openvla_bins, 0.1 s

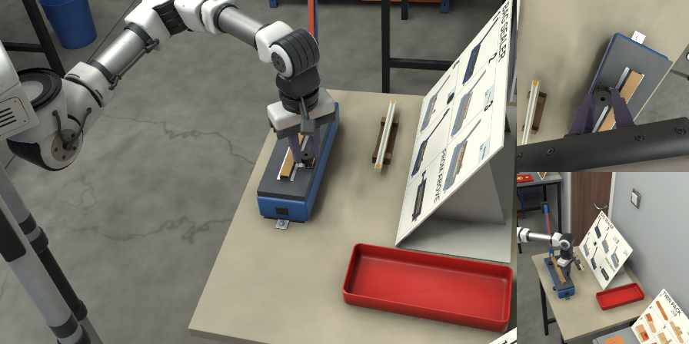R 89 -36 1241, 13 71 69, -93 33 -16, 26. Base. Camera 941, -14 -71 -69

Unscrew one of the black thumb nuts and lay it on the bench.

128 128 128 122 97 95 41 128 128 128
